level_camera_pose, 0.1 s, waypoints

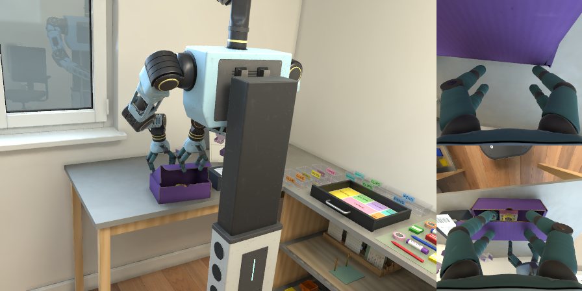R -60 584 1426, -10 97 21, -90 0 -44, 52, tips 19 -34 131, 19 34 131, -19 34 131, -19 -34 131. L -197 670 1596, 12 99 9, -89 14 -44, 74, tips 18 45 131, 19 -45 131, -19 -45 131, -19 45 131. Base. Camera 1542, 3 32 95, 100 -9 0
R485646607490597521410500456052t500500500i500500500m500500500r500500500 L451668649512599509411514456074t500500500i500500500m500500500r500500500 B500500500

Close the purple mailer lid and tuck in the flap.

R486646606491597521409500459051m500501499r500499500 L453666652515598513410519460073t501500500
